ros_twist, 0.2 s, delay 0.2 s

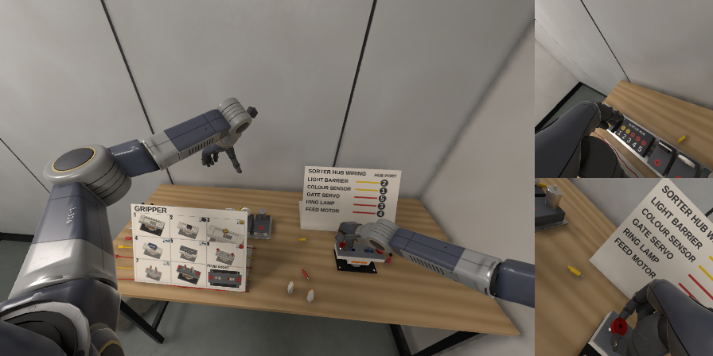R 600 -164 115, 0 0 -100, 95 30 0, 10, tips 15 30 124, 16 65 125, 7 45 63, -10 42 56, -22 42 50. L 636 285 384, 13 -8 -99, -36 -93 3, 96, tips 15 12 123, 21 -106 124, 4 -106 125, -13 -107 122, -28 -104 102. Base. Camera 120 19 756, 77 18 -61, 22 -98 0

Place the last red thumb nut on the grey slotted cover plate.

right_twist: {linear: {x: 0.000, y: 0.000, z: 0.000}, angular: {x: 0.00, y: 0.00, z: 0.00}}
right_gripper: {position: 0.000}
right_thumb: {thumb_x: 0.000, thumb_y: 0.000, thumb_z: 0.000}
right_index: {index_x: 0.000, index_y: 0.000, index_z: 0.000}
right_middle: {middle_x: 0.000, middle_y: 0.000, middle_z: 0.000}
right_ring: {ring_x: 0.000, ring_y: 0.000, ring_z: 0.000}
right_little: {little_x: 0.000, little_y: 0.000, little_z: 0.000}
left_twist: {linear: {x: 0.000, y: 0.000, z: 0.000}, angular: {x: 0.00, y: 0.00, z: 0.00}}
left_gripper: {position: 0.096}
left_thumb: {thumb_x: 0.000, thumb_y: 0.000, thumb_z: 0.000}
left_index: {index_x: 0.000, index_y: 0.000, index_z: 0.000}
left_middle: {middle_x: 0.000, middle_y: 0.000, middle_z: 0.000}
left_ring: {ring_x: 0.000, ring_y: 0.000, ring_z: 0.000}
left_little: {little_x: 0.000, little_y: 0.000, little_z: 0.000}
cmd_vel: {linear: {x: 0.000, y: 0.000}, angular: {z: 0.00}}
